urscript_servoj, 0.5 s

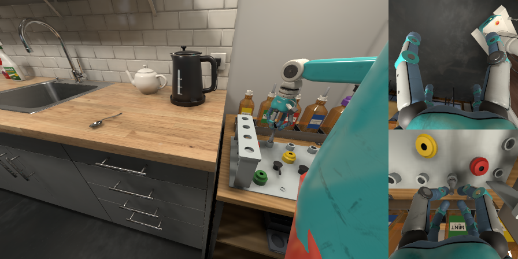R joints -22 62 15 89 65 -82 1, 224 -655 115, -1 1 -100, 96 -27 -1, 24, tips 0 -19 123, 19 0 123, 0 19 123, -19 0 123. L joints 66 59 -59 89 -96 92 -48, 507 315 291, 0 0 -100, 0 -100 0, 126, tips 0 73 123, 73 0 123, 0 -73 123, -73 0 123. Torso joints 560. Base. Head -47 33. Camera 137 -65 415, 57 -61 -54, -73 -68 0
servoj([-0.3832, 1.0757, 0.2575, 1.5481, 1.1349, -1.4293, 0.0131]) # right
rq_move(206) # right
set_thumb([0.000, -0.019, 0.123]) # right
set_index([0.019, 0.000, 0.123]) # right
set_middle([0.000, 0.019, 0.123]) # right
set_ring([-0.019, 0.000, 0.123]) # right
servoj([1.1483, 1.0293, -1.0353, 1.5527, -1.6686, 1.5974, -0.8396]) # left
rq_move(0) # left
set_thumb([0.000, 0.073, 0.123]) # left
set_index([0.073, 0.000, 0.123]) # left
set_middle([0.000, -0.073, 0.123]) # left
set_ring([-0.073, 0.000, 0.123]) # left
set_torso([0.560])
set_base([0.000, 0.000, 0.0000])
set_head([-0.8214, 0.5751])

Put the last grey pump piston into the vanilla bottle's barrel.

servoj([-0.3611, 1.0434, 0.2180, 1.4933, 1.1069, -1.3853, -0.0199]) # right
rq_move(222) # right
set_thumb([0.000, -0.015, 0.121]) # right
set_index([0.013, 0.000, 0.121]) # right
set_middle([0.000, 0.012, 0.121]) # right
set_ring([-0.013, 0.000, 0.121]) # right
set_base([0.000, 0.000, 0.0002])
